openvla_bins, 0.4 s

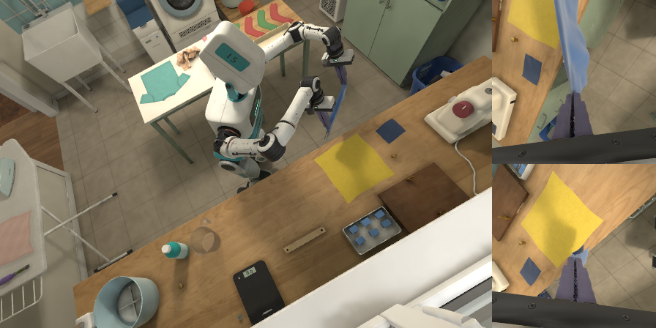R 379 -188 1122, 50 48 72, -76 -17 63, 3. L 488 -412 1190, 50 49 72, -75 -17 63, 3. Base. Camera 1230, -18 -39 -90

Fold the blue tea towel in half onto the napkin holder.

128 128 128 128 128 128 10 128 128 128 128 128 128 11 128 128 176
